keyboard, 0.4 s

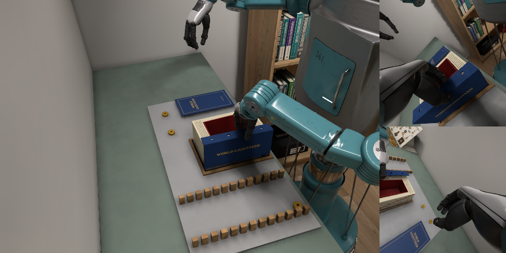R 7 436 979, 0 100 0, -76 0 -65, 20, tips 15 29 124, 23 64 126, 6 64 126. L 137 612 707, -2 100 0, 26 0 -97, 29, tips 14 -25 124, 24 -69 126, 6 -69 125. Base. Camera 748, -3 64 77, 100 5 0

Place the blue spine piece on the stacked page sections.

R> x1 L> d1 w1 i1 q1 x14 thumb 1 0 0
